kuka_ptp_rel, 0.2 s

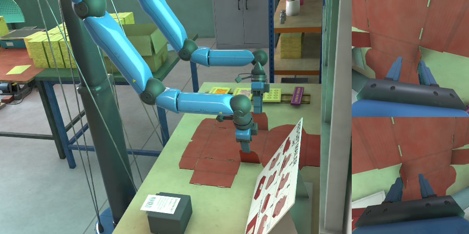R joints 0 23 66 22 -89 -1, 568 -134 95, 0 37 -93, 0 93 37, 44. L joints 1 23 66 22 -89 -1, 568 139 96, 1 -38 -92, 0 92 -38, 44. Torso joints 799. Base. Camera 819 -1398 925, -34 82 -47, 94 32 -12

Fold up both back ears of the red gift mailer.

R: PTP_REL {A1 -1.36, A2 0.39, A3 -1.87, A4 4.32, A5 1.86, A6 0.30}
R: GRIP(43.7)
L: PTP_REL {A1 -1.32, A2 0.39, A3 -1.86, A4 4.29, A5 1.79, A6 0.18}
L: GRIP(44.0)
